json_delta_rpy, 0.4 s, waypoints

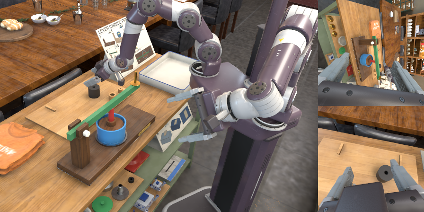R 453 -519 159, 45 -63 -63, -68 -70 22, 86. L 500 222 454, 44 -68 -59, 1 -65 76, 94. Base. Camera 914 716 947, -47 -67 -58, -85 52 9

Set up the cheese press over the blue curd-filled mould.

{"right": {"position": {"x": -45.9, "y": -32.9, "z": -60.0}, "rotation": {"roll": 5.1, "pitch": -11.7, "yaw": -12.7}}, "left": {"rotation": {"roll": -0.2, "pitch": 0.3, "yaw": -0.1}}, "base": {"forward": 0.2, "left": 0.1, "turn_left": 0.0}}
